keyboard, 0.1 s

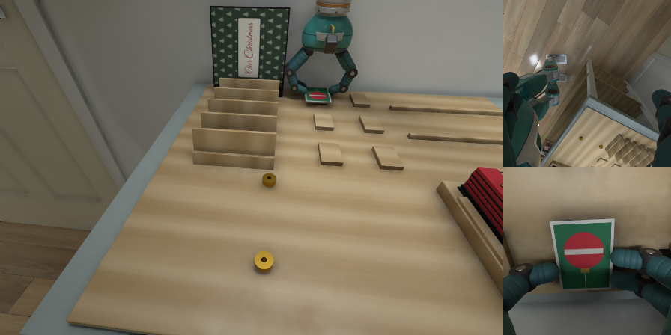R 138 225 490, 0 100 0, -99 0 11, 45, tips 0 -34 131, 12 28 131, -12 28 131. L -385 -110 -44, 0 100 1, -38 -1 93, 126, tips 0 75 145, 12 -74 147, -12 -74 147. Base. Head -22 42. Camera 244, 0 67 74, 100 0 0

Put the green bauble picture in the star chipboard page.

R> d2 r4 x15 thumb 0 1 -1 index 0 -1 -1 middle 0 -1 0
